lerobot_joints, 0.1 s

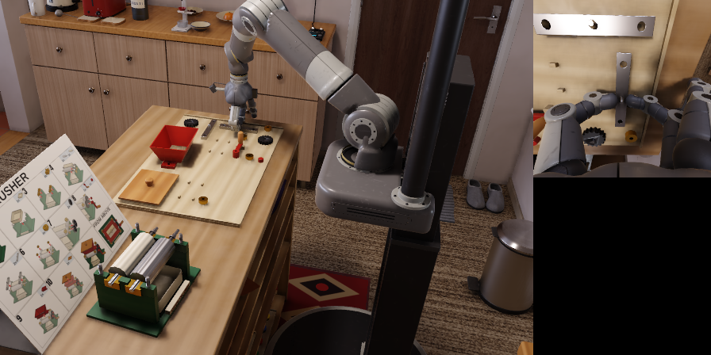R joints 12 52 -41 90 23 61 5, 525 -396 22, 0 -2 -100, 3 -100 2, 12, tips 0 -19 158, 30 111 168, 0 16 161, -30 108 170. Torso joints 798. Base. Camera 36 1229 877, 19 -82 -53, -97 -25 4
{"j1.pos": 12.5, "j2.pos": 52.4, "j3.pos": -40.6, "j4.pos": 90.1, "j5.pos": 23.3, "j6.pos": 60.7, "j7.pos": 5.5, "grip.pos": 8, "thumb_x.pos": 0.0, "thumb_y.pos": -19.2, "thumb_z.pos": 158.1, "index_x.pos": 30.3, "index_y.pos": 110.6, "index_z.pos": 168.2, "middle_x.pos": 0.0, "middle_y.pos": 16.1, "middle_z.pos": 160.5, "ring_x.pos": -30.3, "ring_y.pos": 107.7, "ring_z.pos": 170.1, "t1.pos": 798.3, "forward.pos": 0.0, "left.pos": 0.0, "turn_left.pos": 0.0}

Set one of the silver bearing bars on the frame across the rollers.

{"j1.pos": 12.3, "j2.pos": 51.9, "j3.pos": -40.8, "j4.pos": 90.1, "j5.pos": 22.9, "j6.pos": 61.1, "j7.pos": 5.5, "grip.pos": 0, "thumb_x.pos": 0.0, "thumb_y.pos": -8.5, "thumb_z.pos": 151.9, "index_x.pos": 30.3, "index_y.pos": 103.0, "index_z.pos": 172.7, "middle_x.pos": 0.0, "middle_y.pos": -1.2, "middle_z.pos": 150.2, "ring_x.pos": -30.3, "ring_y.pos": 103.2, "ring_z.pos": 172.8, "t1.pos": 798.4, "forward.pos": 0.2, "left.pos": 0.0, "turn_left.pos": 0.0}
